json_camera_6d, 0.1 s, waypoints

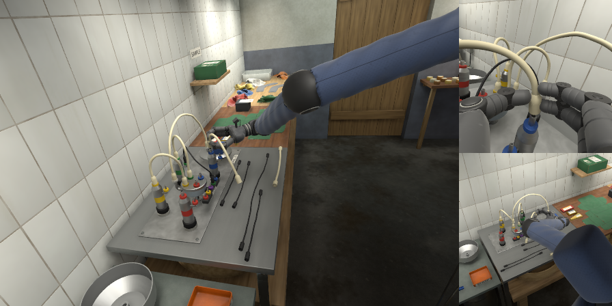R -96 -51 1161, -92 30 -23, -37 -57 73, 10, tips 0 -18 158, 15 12 159, -15 17 161. Base. Camera 701, -12 -88 -47
{"arm": {"position": [-0.096, -0.051, 1.161], "rotation": [-0.092, -0.763, -0.639, -0.369, -0.570, 0.734], "gripper": 0.010, "thumb": [0.000, -0.018, 0.158], "index": [0.015, 0.012, 0.159], "middle": [-0.015, 0.017, 0.161]}, "base": [0.000, 0.000, 0.000]}

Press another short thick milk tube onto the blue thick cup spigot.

{"arm": {"position": [-0.096, -0.051, 1.162], "rotation": [-0.124, -0.784, -0.609, -0.361, -0.536, 0.763], "gripper": 0.000, "thumb": [0.000, 0.000, 0.147], "index": [0.015, -0.001, 0.152], "middle": [-0.015, -0.001, 0.151]}, "base": [-0.001, 0.000, 0.001]}
